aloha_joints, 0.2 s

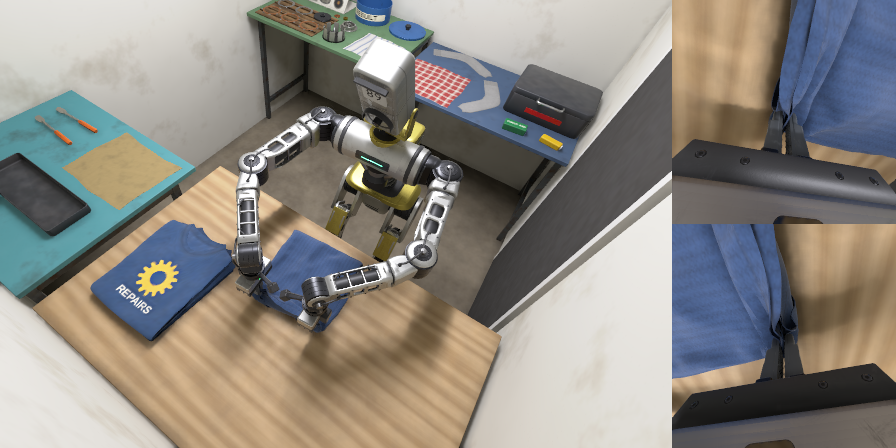R joints 86 16 -93 56 90 -86 -53, 568 -117 816, -2 0 -100, 100 4 -2, 5. L joints 84 12 -87 55 86 -89 -45, 560 86 816, -3 0 -100, -100 -4 3, 7. Torso joints 314. Base. Camera 915 274 1841, -55 -25 -80, -51 86 8
[1.466, 0.216, -1.525, 0.967, 1.493, -1.560, -0.779, 0.06, 1.509, 0.283, -1.615, 0.979, 1.571, -1.506, -0.916, 0.04, 0.314, 0.000, 0.000, 0.000]

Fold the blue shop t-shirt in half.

[1.461, 0.205, -1.524, 0.941, 1.493, -1.558, -0.795, 0.07, 1.501, 0.267, -1.614, 0.942, 1.574, -1.510, -0.936, 0.02, 0.314, 0.000, 0.000, 0.000]
